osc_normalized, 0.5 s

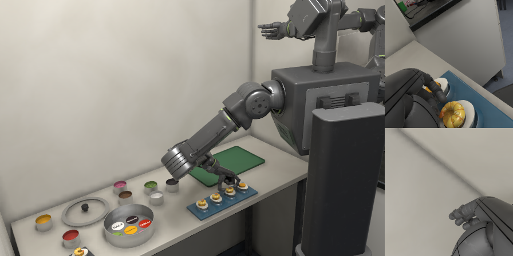R 503 17 655, 51 86 -2, 83 -50 -25, 81, tips 13 -10 103, 18 89 104, 3 90 105, -11 90 102, -24 88 86. L 299 224 37, -26 -7 -96, -16 99 -3, 24, tips 13 -14 91, 13 -64 91, 5 -36 59, -8 -33 53, -18 -33 47. Base. Camera -883 573 871, 90 -16 -40, -20 -98 -6

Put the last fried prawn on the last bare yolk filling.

[0.000, 0.000, 0.000, 0.000, 0.000, 0.000, -1.00, 0.000, 0.000, 0.000, 0.000, 0.000, 0.000, 0.000, 0.000, 0.000, 0.000, 0.000, 0.000, 0.000, 0.000, 0.000, 0.246, -0.041, 0.223, 0.051, -0.236, 0.058, 0.37, 0.000, 0.000, 0.000, 0.000, -0.006, 0.000, 0.000, 0.000, 0.007, 0.000, 0.000, 0.013, 0.007, 0.005, 0.008, 0.000, 0.000, 0.000]
